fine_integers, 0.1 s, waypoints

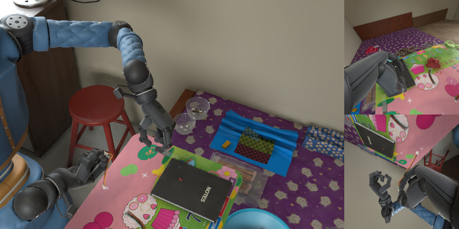R 558 37 466, 22 89 39, -6 41 -91, 0, tips 17 37 109, 24 50 106, 6 44 68, -13 41 60. L 648 145 413, 1 -43 -90, -100 2 -2, 6, tips 17 -30 107, 25 -62 109, 6 -44 75, -13 -41 67. Camera 963 -453 1254, -28 64 -72, 90 43 4
55772,3731,46635,-11464,2362,-748,0,1680,3676,10930,2423,4962,10606,560,4365,6772,-1334,4133,6026,64771,14549,41261,19606,-19995,4652,623,1692,-3021,10731,2532,-6210,10907,560,-4378,7502,-1313,-4059,6700

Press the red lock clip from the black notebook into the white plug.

55714,3740,46672,-11509,2370,-869,0,1829,4300,10523,2423,4948,10674,560,4365,6783,-1349,4129,6036,60451,11430,45593,17317,-18247,6823,642,1780,-3015,10727,2535,-6114,10827,560,-4380,7487,-1317,-4058,6710
